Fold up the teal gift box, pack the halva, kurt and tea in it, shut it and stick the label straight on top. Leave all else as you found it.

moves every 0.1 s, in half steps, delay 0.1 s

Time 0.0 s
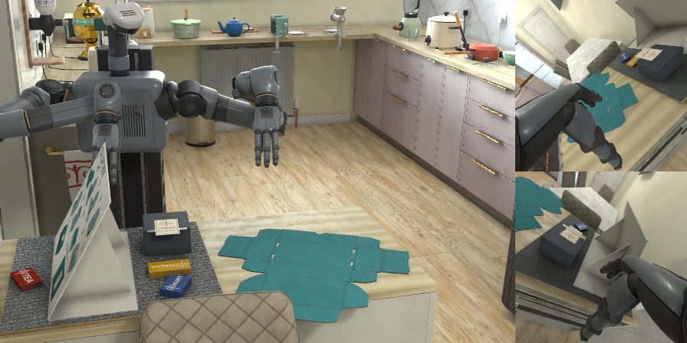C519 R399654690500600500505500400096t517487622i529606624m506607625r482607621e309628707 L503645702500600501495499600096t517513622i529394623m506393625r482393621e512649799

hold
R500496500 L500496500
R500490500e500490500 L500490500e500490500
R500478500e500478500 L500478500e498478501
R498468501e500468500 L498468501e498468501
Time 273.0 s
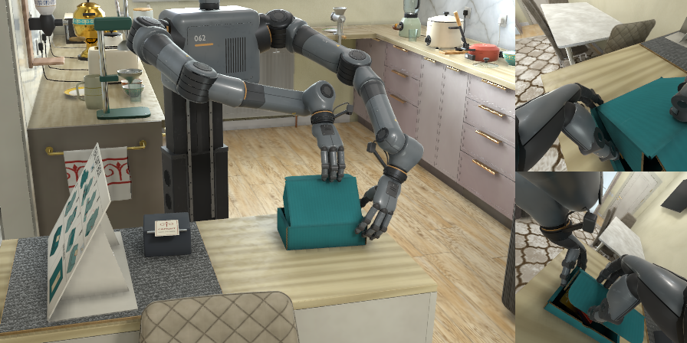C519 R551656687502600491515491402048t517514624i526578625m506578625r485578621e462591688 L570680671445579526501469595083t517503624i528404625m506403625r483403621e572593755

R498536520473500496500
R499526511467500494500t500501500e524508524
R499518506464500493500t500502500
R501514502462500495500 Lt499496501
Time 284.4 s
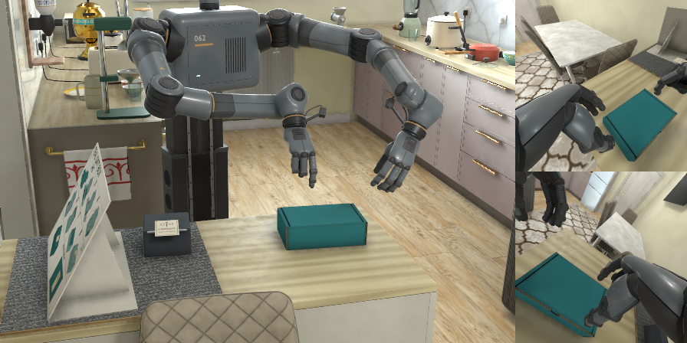C519 R527652676500600502516502401043t517503624i527581625m506544575r487540567e435597678 L580651674453584527519480596043t517483624i526424625m506423625r485424621e581579763

R411484453511500504500t500508499i500495500e404480477 L489510499485532494500t500491500i499505500m500507500r500505500
R410490452510500502500t500511500i499495500e402482487 L490510498485532494500t500492500i499506500m500505500r500505500
R409494450510500502500t500511500e403478494 L489510499483532495500t500497500m500504500
R409496450510500502500t500511500e405474500 L489510499483532495500i500501500m500501500
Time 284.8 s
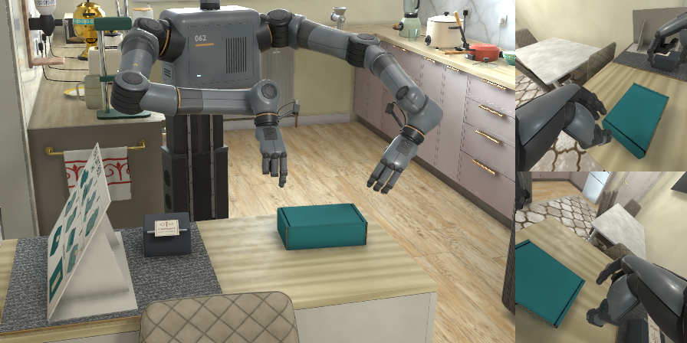C519 R507649665499600509516509402029t517513624i526573625m506544575r487540567e413593675 L578653673463589527542490590026t517474624i525433625m506432625r486432621e578582760

R408498453511500501500t500507499i499490498m500500499r500500499e405472507 L489512499485534494500t500495499i500504499m500503499
R411498453513500503500t500499500i500499500m500499500r500499500 L490510498485532494500t500499500i500501500m500501500
R410498452511500504500t500502500m500500501r500500501 L490510498483532495500t500496499i500503499m500502499
R410498452510500502500m500500501r500500501 L489512499483532495500t500501500i500499500m500500501
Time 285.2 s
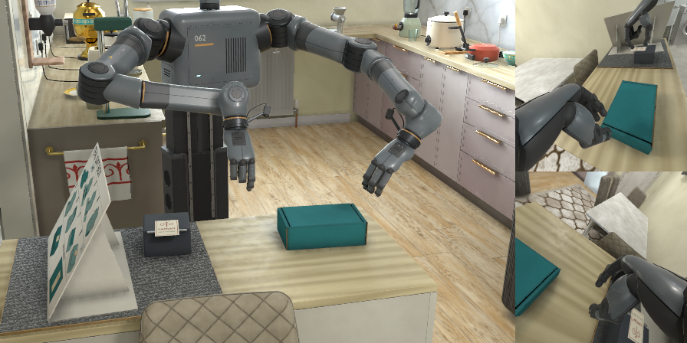C519 R487649655497598518516518403023t517518623i526570625m506543575r487540567e393586677 L576656673473593524563499578021t517472623i525435625m506434624r486433621e575585756

R410498452510500502500i500502500 L490510500485532494500
R410498452510500502500t500501500e436454526 L490510500485534494500
R408498453510500502500 L492512499485532494500
R410498452510500502500 L490512498485532494500m500500499
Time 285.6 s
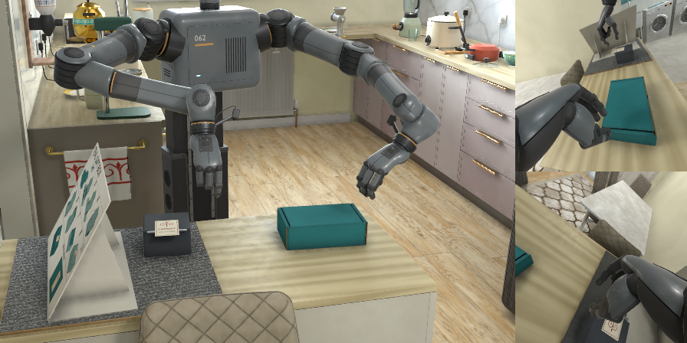C519 R466648645496597525516525405021t517520623i526572625m506544575r487540567e378577683 L574659672482597518580504559022t517473623i525434624m506433625r486433621e572587753

R410498452510500502500 L490512500485532494500
R410498452510500502500 L490510500483532495500
R410498452511500501500 L490510500485532497500
R430498464508500501500 L490512500485532494500
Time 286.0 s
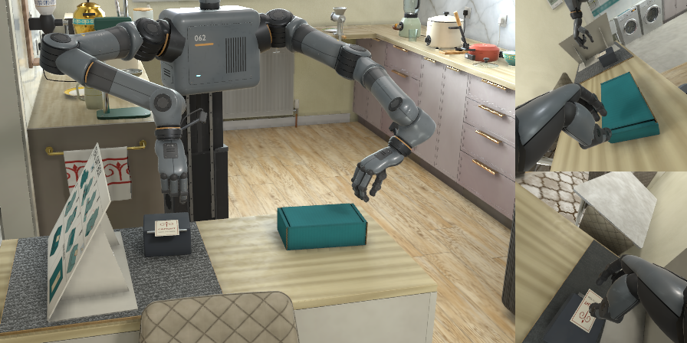C519 R446647635495594533516533407021t517520623i526572625m506544575r487540567e370570689 L572661672489599509593507537023t517473623i525434624m506433624r486433621e570589750

R468498482 L492512499485532494500
L493508501489526496500
L498504501
L500502500
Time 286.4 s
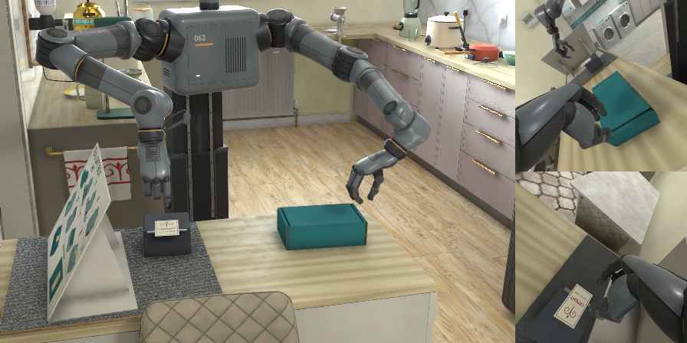C519 R442647632495594534516534407021t517520623i526572625m506544575r487540567e369569690 L571663672493600503598507519023t517473623i525434624m506433624r486433621e568590749

L500500500500500500500
R498500501
R499516498504500502500
R502540496511502501500
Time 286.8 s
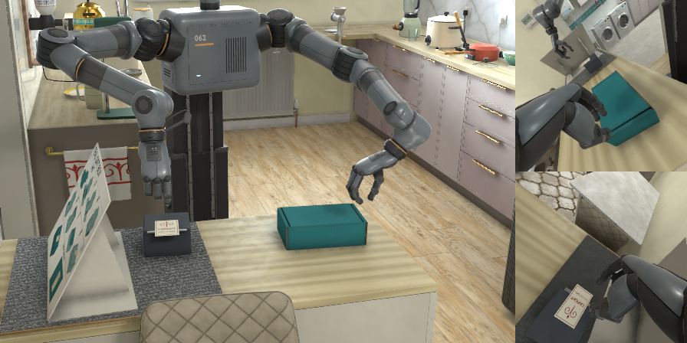C519 R442650633494593536516537408021t517520623i526572625m506544575r487540567e370570690 L571663672493600502598507519023t517473623i525434624m506433624r486433621e568590748

R505558493515502503500
R504562492517502505500e531534478
R504560492515502503500e531530478
R503554495514500502500 Le504496502
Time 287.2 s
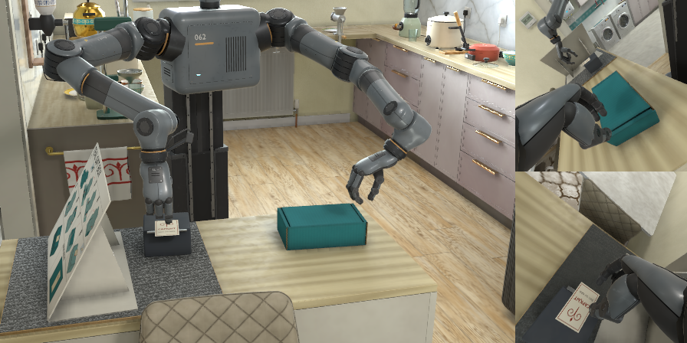C519 R443663631493588548513548413021t517520623i526572625m506544575r487540567e376577685 L571664672493600503598507519023t517473623i525434624m506433624r486433621e568590748

R502548499511500501500
R500538497507500502500
R500536503507500502500
R498528504510500502500
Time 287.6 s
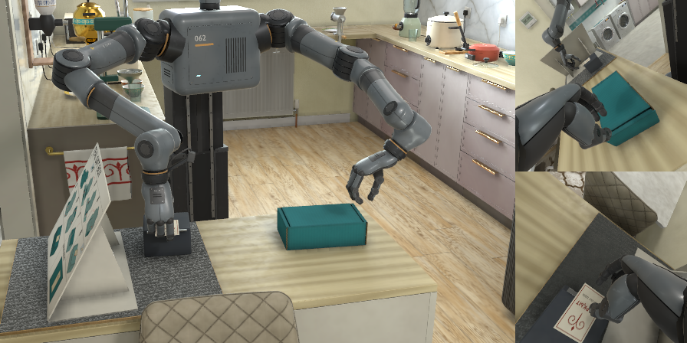C519 R443671631492584553513554417021t517520623i526572625m506544575r487540567e381582682 L571663672493600502598507519023t517473623i525434624m506433624r486433621e568589748

R499520506510500502500
hold
R500500500
hold
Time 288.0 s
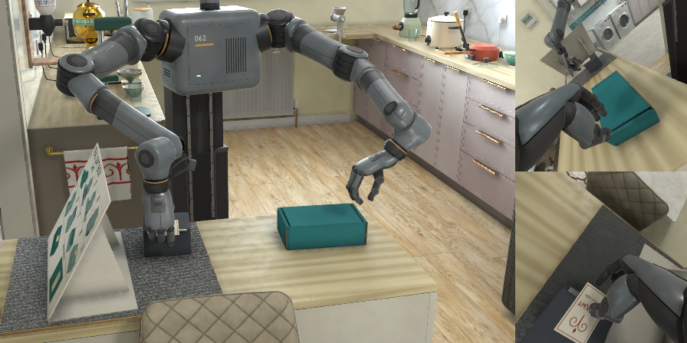C519 R443673632491582557512558419021t517520623i526572625m506544575r487540567e383584682 L571663671493600503598507519023t517473623i525434624m506433624r486433621e568589748

hold
hold
Rt500503500i500498500
Rt500505500i500495500
hold
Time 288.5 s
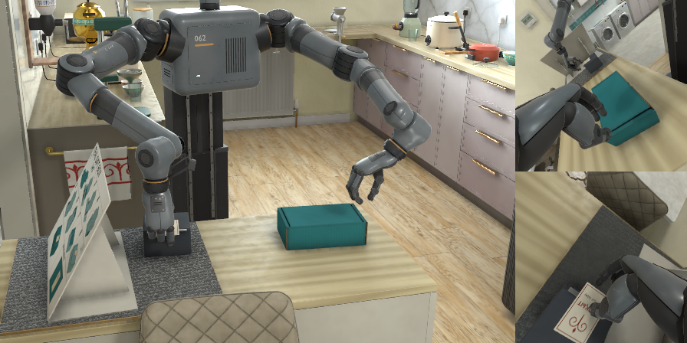C519 R443673632491582557512557419018t517522623i526570625m506544575r487540567e383584682 L571663671493600503598507519023t517473623i525434624m506433624r486433621e568589748

Rt500504500i500495500
Rt500504500i500495500
Ri500495500
Rt500504500i500495500
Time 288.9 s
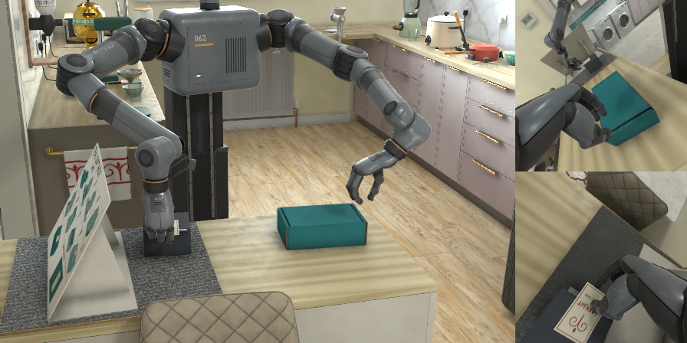C519 R443673632491582557512557419010t517527623i525564625m506544575r487540567e383584682 L571663672493600503598507519023t517473623i525434624m506433624r486433621e568589748

Rt500504500i500495500
Rt500504500i500495500
Rt500504500i500495500
Rt500502500i500495500
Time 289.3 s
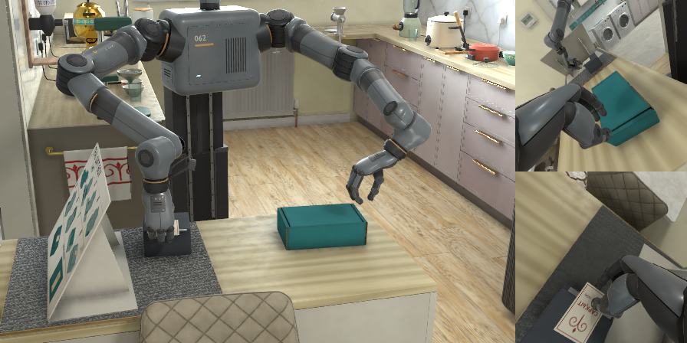C519 R443673632491582557512557419003t517531624i524558625m506544575r487540567e383584682 L571663672493600502598507519023t517473623i525434624m506433624r486433621e568589748

Rt500499500i500495500
Ri500494500
Rt500502499
Rt500507499i499493497m500500498r500500499
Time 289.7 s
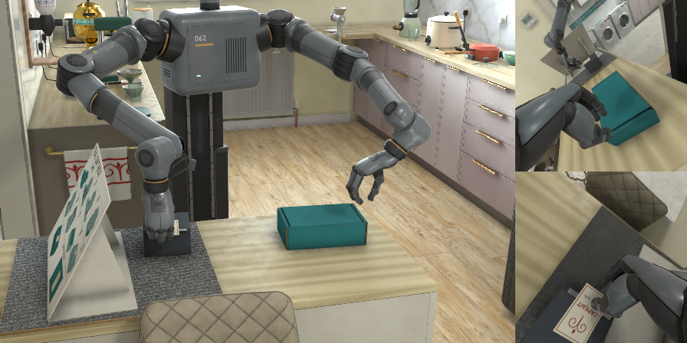C519 R443673631491582557512557419003t517531623i524556626m506544575r487540567e383584682 L571663671493600503598507519023t517473623i525434624m506433624r486433621e568589748

Rt501511498i499490495m500500497r500500497
Rt501511497i499489494
Rt501506498i500496498m500500497r500500497
Rm500500497r500500497
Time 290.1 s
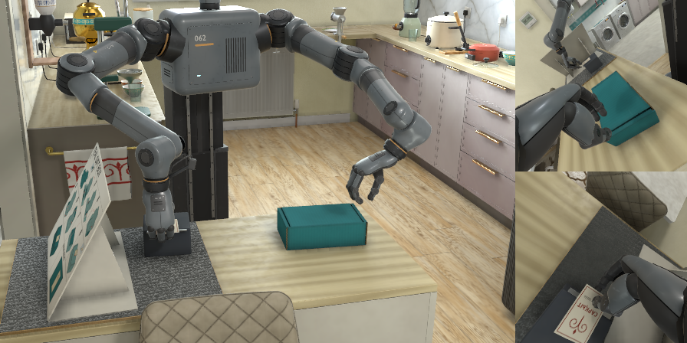C519 R443673632491582557512557419000t516534623i524552624m506544572r487540564e383584682 L571663672493600502598507519023t517473623i525434624m506433624r486433621e568589748

Rm500500497r500500497
Rt501506499i500496499m500500497r500500497
Rt501507499i499494498m500500497
Rt501507498m500500497r500501498
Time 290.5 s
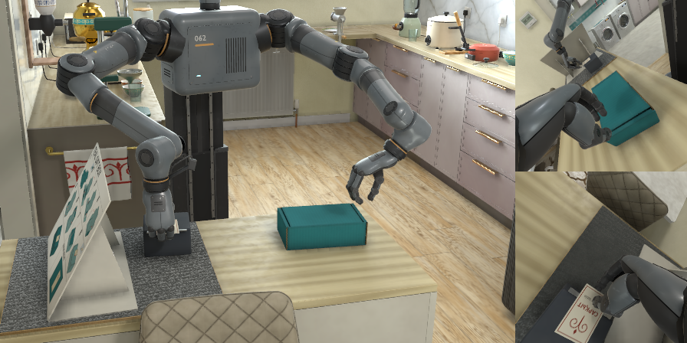C519 R443673632491582557512557419000t517534623i524553625m506544568r487540561e383584682 L571663672493600502598507519023t517473623i525434624m506433624r486433621e568589748

Rt501508498i499493497m500500497r500501498
Rr500501498
R498502501t501509498i499492497m500501498r500501498
R497492503m500501498r500501498
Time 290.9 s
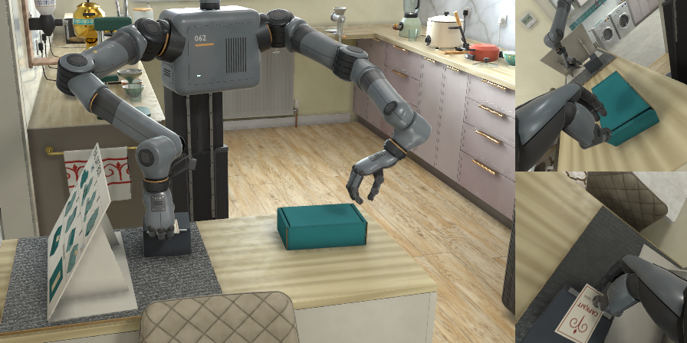C519 R443672632491582557512557419000t517535623i524553624m506544565r487542558e383584682 L571663672493600502598507519023t517473623i525434624m506433624r486433621e568589748

R497480505
R496474508t501510497i499492497r500501499
R496472508
R497472505
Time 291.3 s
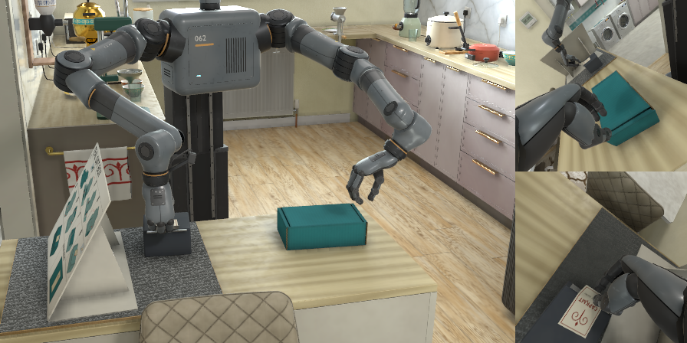C519 R443667633491582557512557419000t517537623i524549623m506545564r486543557e380581683 L571663672493600503598507519023t517473623i525434624m506433624r486433621e568589748

R498474507
R498472507t501509497
R499470508i500496499
R499452506t502504499i500499500
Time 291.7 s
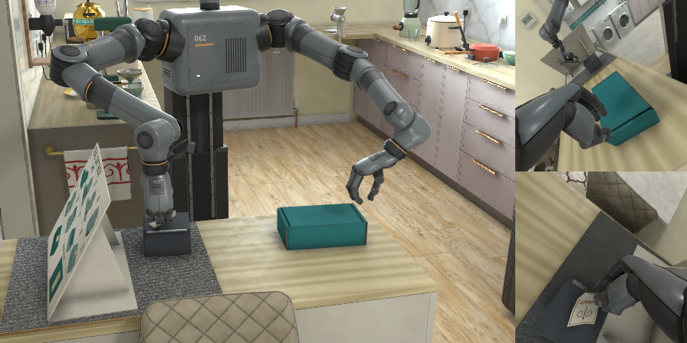C519 R442662635491582557512557419000t516538622i524549623m506545564r486543557e378578684 L571663671493600503598507519023t517473623i525434624m506433624r486433621e568589748

R500430503t501501500i500501501m500500501r500500501
R501420502m500500502r500499502
R498426501
R499454498t501503499i500498499
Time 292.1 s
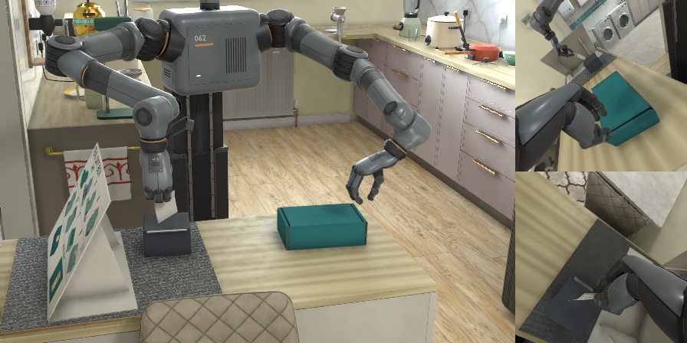C519 R442644635491582556512557419000t516538622i524550624m506545566r487542559e375571685 L571663672493600502598507519023t517473623i525434624m506433624r486433621e568589748

R500486500t501502500
R500500500t501501500i500499499
Rt501502500i500498500m500499501r500500501
R507498502500496500500
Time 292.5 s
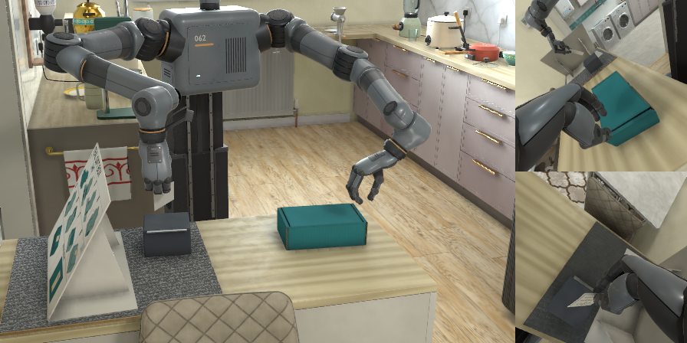C519 R442644635491582557512557419000t516538623i524551624m506545566r487542559e375570685 L571663671493600503598507519023t517473623i525434624m506433624r486433621e568589748

R537490517500476503500i500497499
R571482530497456505500t501503499i500496498m500500501
R587480538493448508500t501504499i500497499
R589480541493446508500e555510469
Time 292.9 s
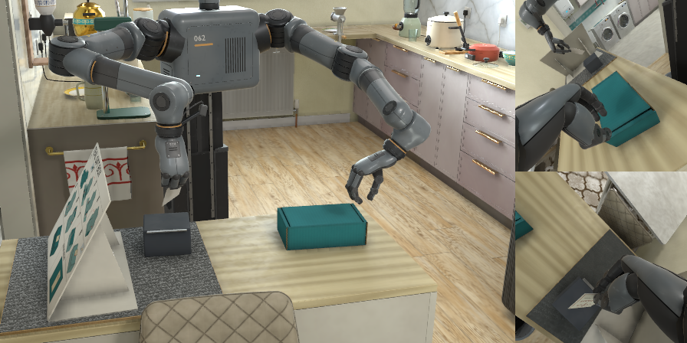C519 R457640642470583548536556425000t516539623i524550625m506544567r487542560e382573681 L571663671493600503598507519023t517473623i525434624m506433624r486433621e568589748

R585482542495444507500i500496499e554504472
R581484540494444505500
R581488540493446503500t501504499
R579490541493446503500t501505499m500500499
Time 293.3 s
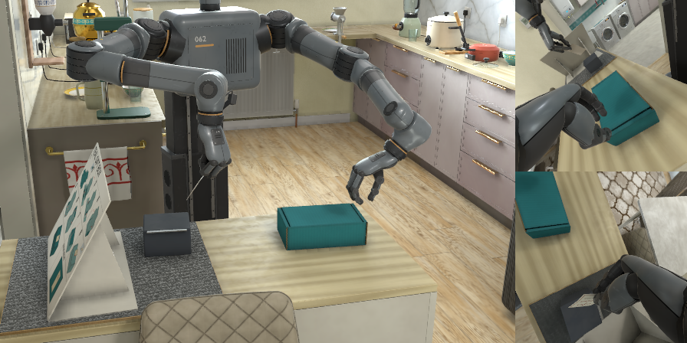C519 R472637649452583529559555441000t516538623i524550625m506544567r487542560e395575675 L571663672493600503598507519023t517473623i525434624m506433624r486433621e568589748

R579492541491444502500i500496498
R579494541491446502500t502506498i500495498r500500499
R578498543491446502500
R575498539490446500500m500500499
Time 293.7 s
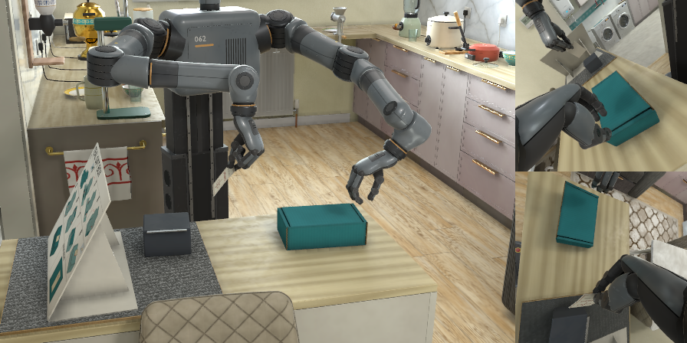C519 R492636658443582497579553470000t516539623i524550625m506544566r487542559e409577672 L571663671493600503598507519023t517473623i525434624m506433624r486433621e568589748

R573500539490446500500t501506498i499494498e560498495
R570500539492446499500r500500499
R567502538492444499500t502508498i500493497m500501498r500501499
R563506537492444496500i499492497r500501498
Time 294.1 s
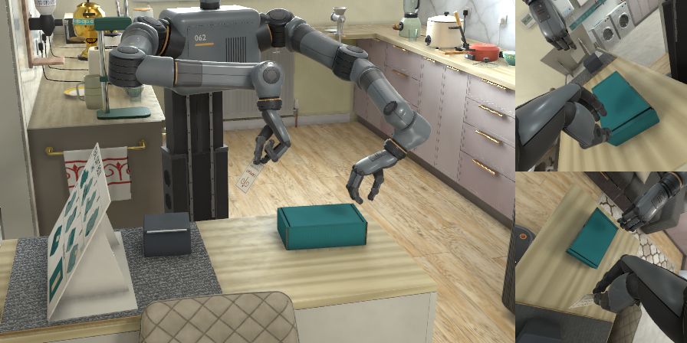C519 R506636664449581472585553498000t516539623i524549625m506544565r487542558e422577671 L571663672493600502598507519023t517473623i525434624m506433624r486433621e568589748

R562504535492446493500t502510497i499491497
R558506533493446495500
R554510531493446495500t502510497i499490496
R552510530492446493500
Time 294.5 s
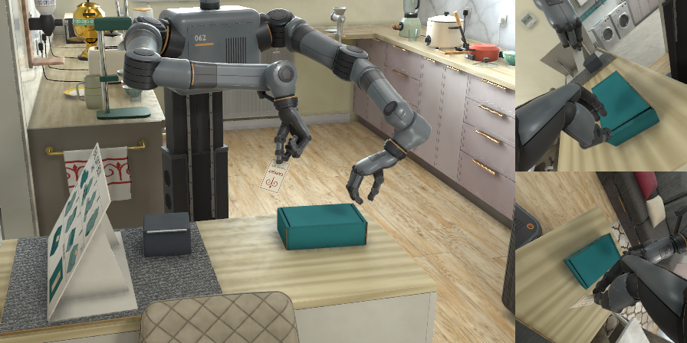C519 R520638670469580449581551531000t516540623i524549625m506545564r486543557e430579672 L571663672493600503598507519023t517473623i525434624m506433624r486433621e568589748

R551512528494446492500
R550516527494446492500
R547524526494444492500e519508505
R542536523494446492500e514510504
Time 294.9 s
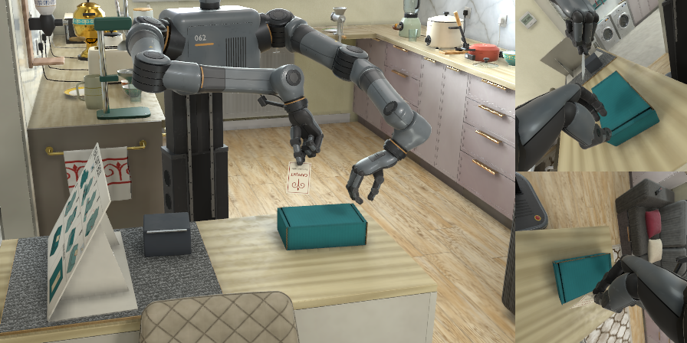C519 R532642676497578438564549559000t516540623i524549624m506545564r486543557e435580673 L571663672493600503598507519023t517473623i525434624m506433624r486433621e568589748

R527560514497452493500e504522505
R513578510498460494500
R504554505499478496500
R498520501
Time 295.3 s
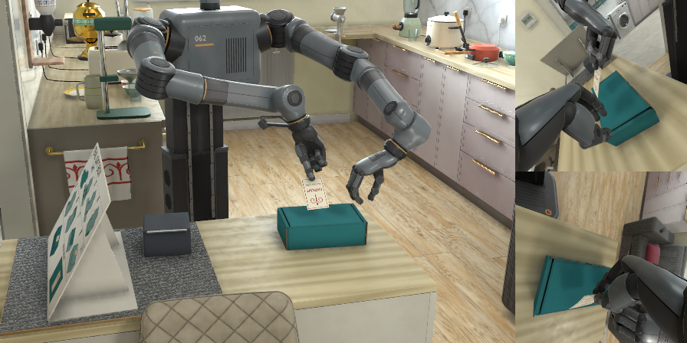C519 R537655678518576438547549574000t516540623i524549624m506545564r486543557e436586674 L571663671493600503598507519023t517473623i525434624m506433624r486433621e568589748

Rt503511496i499491496m500500499
R500498500500500500500
R500498500
R500500500
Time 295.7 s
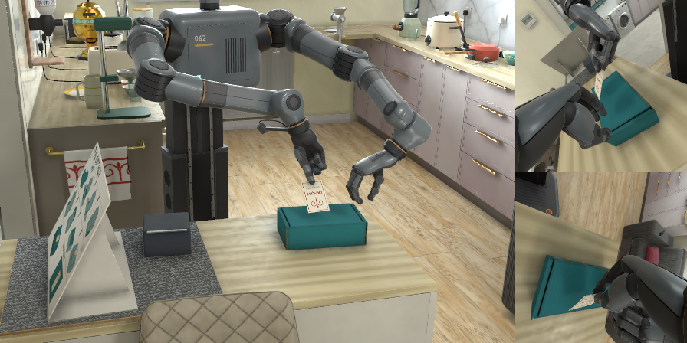C519 R537655678519576438547549574000t516541623i524550625m506545563r486543557e435586674 L571663672493600502598507519023t517473623i525434624m506433624r486433621e568589748

R504506499497508500500
R509512498496516498500
R510516500496520498500
R510514500494518499500
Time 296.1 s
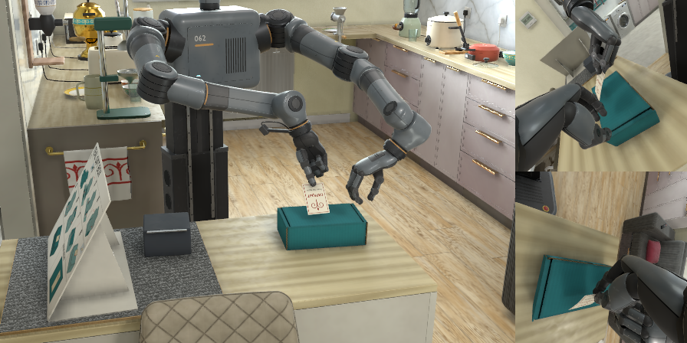C519 R539657678513575435554550568000t516541623i524550625m506545563r486543557e438589675 L571663671493600503598507519023t517473623i525434624m506433624r486433621e568589748

R507508499496510498500
R503502500499504498500
hold
hold
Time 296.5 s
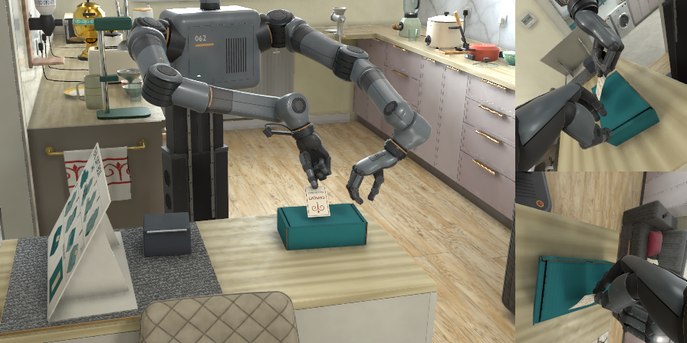C519 R540658677510573433558551564000t516541623i524550625m506545563r486543557e439590676 L571663671493600503598507519023t517473623i525434624m506433624r486433621e568589748

hold
hold
R500510503
R497520505
R496522508
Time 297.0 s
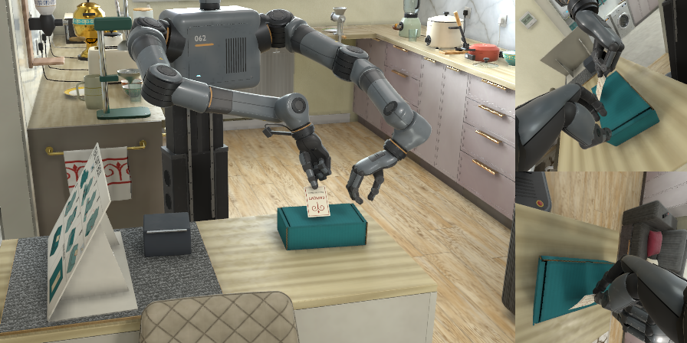C519 R539661678510573433558551564000t516541623i524550625m506545563r486543557e439591677 L571663672493600503598507519023t517473623i525434624m506433624r486433621e568589748

R498520510
R499518511
R497518513
R497520513
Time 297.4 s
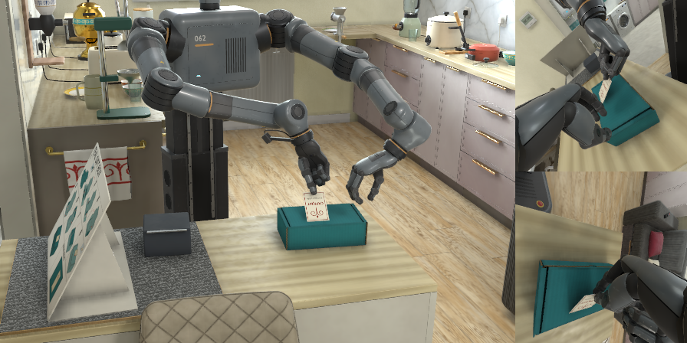C519 R539664680510573433558551564000t516541623i524550625m506545563r486543557e439594678 L571663671493600503598507519023t517473623i525434624m506433624r486433621e568589748

R497520513
hold
hold
R500500500
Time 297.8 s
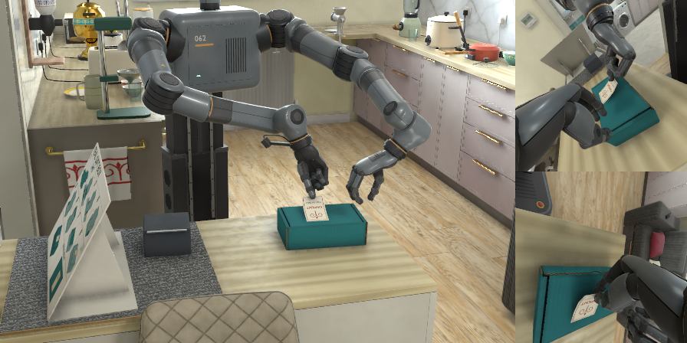C519 R539668682510573433558551564000t516541623i524550625m506545563r486543557e440595678 L571663672493600503598507519023t517473623i525434624m506433624r486433621e568589748

hold
L493500498
R497500497500496500500 L458508495499500498500
R495500494500492500500 L421518492500500497500
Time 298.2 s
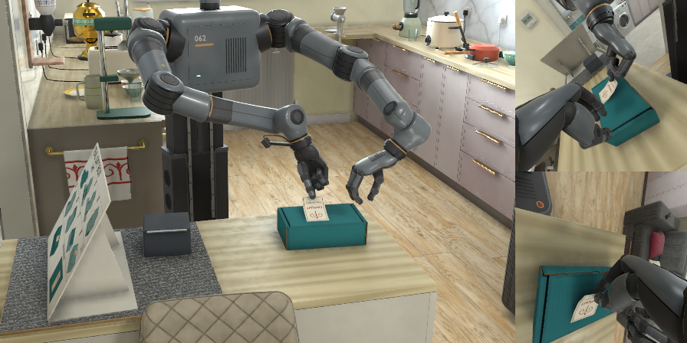C519 R539668682511573433557551565000t516541623i524550625m506545563r486543557e439595678 L567664671493600502598506519023t517473623i525434624m506433624r486433621e569589750

L406520491500500497500
R497498500t504510497 L402520489500500497500e501506507
L406522491500498497500e497502497
L414524492500498497500
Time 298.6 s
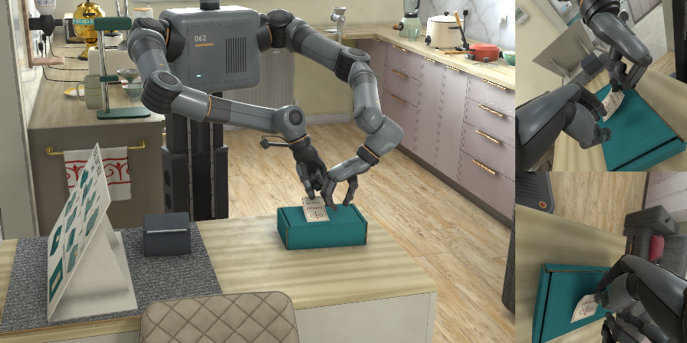C519 R538667681512573433555551566000t516540623i524550625m506545563r486543557e439595678 L549668669496600503598504519023t517473623i525434624m506433624r486433621e570591751

L445524496
L477524500
L495524504
L501522504
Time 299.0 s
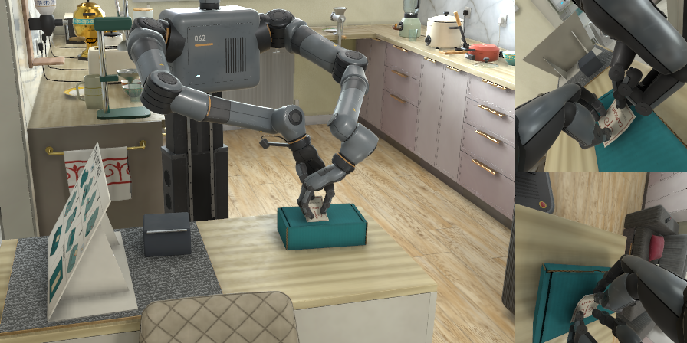C519 R538668681512573433555551566000t516541623i524550625m506545563r486543557e439595678 L539674669497600503598502520023t517473623i525434624m506433624r486433621e568594750

L501512502
hold
Lt499501501
L501510502
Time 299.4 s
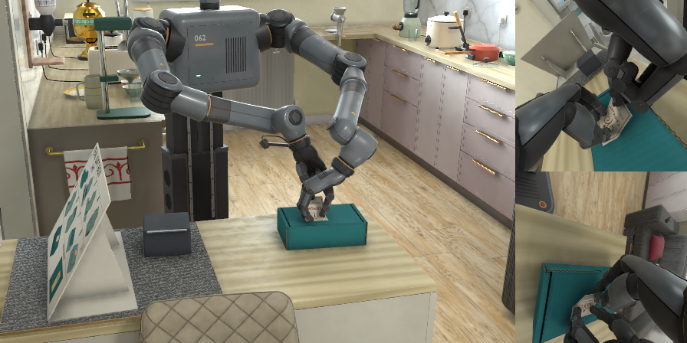C519 R538668681512573433555551566000t516541623i524550625m506545563r486543557e439595678 L539675669497600503598502520022t517473623i525434624m506433624r486433621e568594750

Rt499496500i500499500 L501510502
Rt499494501i500499500
Rt498491502
Rt498491502
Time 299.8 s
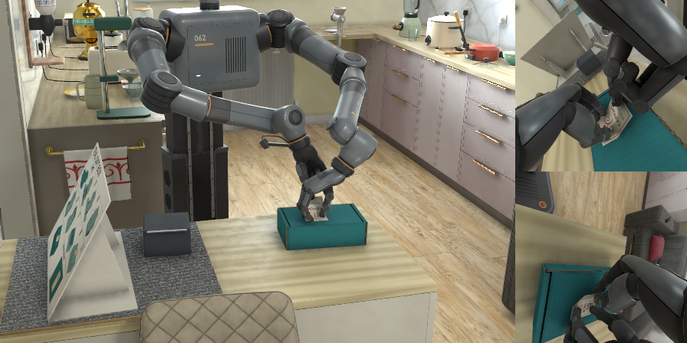C519 R538668681512573433555551566000t515535624i524550625m506545563r486543557e439595678 L539675669497600503598502520022t517472623i525434624m506433624r486433621e568594750

Rt498491501i500499500
Rt499493500
Rt499494500 Lt499502500
Rt499493500
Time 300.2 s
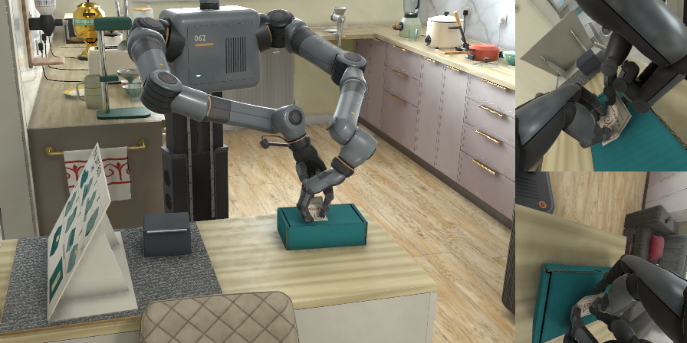C519 R538668681512573433555551566004t513527625i524550625m506545563r486543557e439595678 L539675669497600503598502520022t517472623i525434624m506433624r486433621e568594750

Rt499493500
Rt499493500
Rt499493500 Lt499502501
Rt499493500 Lm500500501
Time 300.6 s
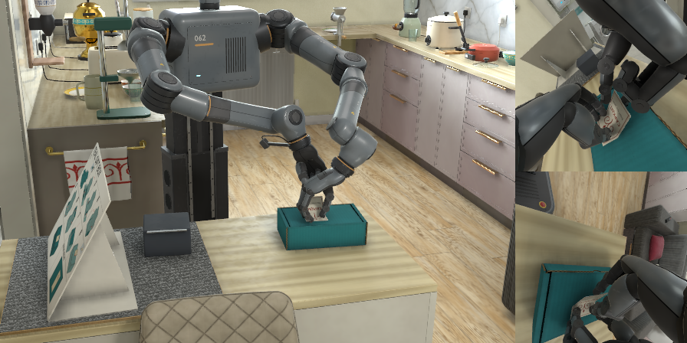C519 R538668681512573433555551566012t512519625i524549625m506545563r486543557e439595678 L539675669497600503598502520022t517473623i525434624m506434624r486433621e568594750

Rt499494499
Rt499494499
Rt499495499
Rt499495499 Lt498502500m500499500
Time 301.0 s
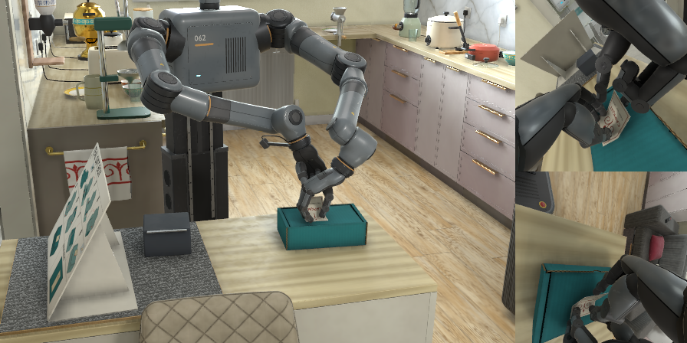C519 R538668681512573433555551566020t511511624i524549625m506545563r486543557e439595678 L539675669497600503598502520022t517473624i525434624m506434625r486433621e568594750

R500500500
R498500507t500499500
R497500515
R498498522t500501500 Lt498502501
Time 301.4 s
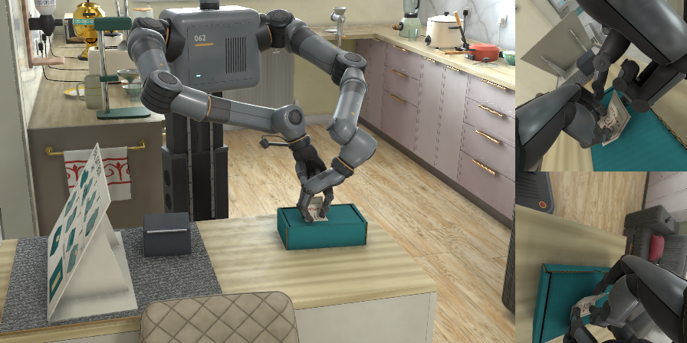C519 R538668682512573433556551566023t510508623i524550625m506545563r486543557e438595678 L539675669497600503598502520022t517473623i525434624m506434624r486433621e568594750

R497496531 Lm500499501
R495498532
R494502528
R498502514 Lm500499500
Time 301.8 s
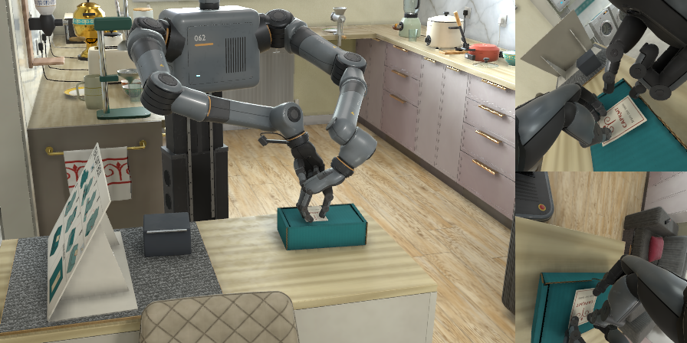C519 R537667689512573433556551566021t510509623i524548624m506545563r486543557e439596678 L539675669497600503598502520022t516473624i525434624m506434625r486433621e568594750

hold
R502502499
Lt499503500
R497498503t507519500i501509501m500499508r500498507 Lm500501500
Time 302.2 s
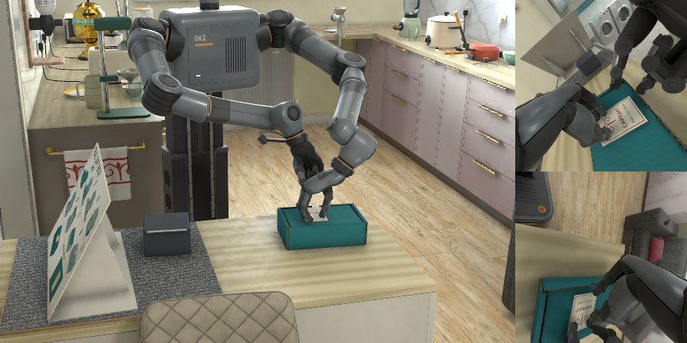C519 R536667690512573433555551566021t510509623i524548624m506545563r486543557e439596679 L539675669497600503598502520023t517473624i525434624m506433625r486433621e568594750

R480484529500502500500t506513500i502522501 L503510500
R461470554500506500500t505505500i502526501r500499506
R450462553500516500500t502490500i502526500m500500506r500499505 L503496500
R442462534500528500500t501484500i502521500 L503484503
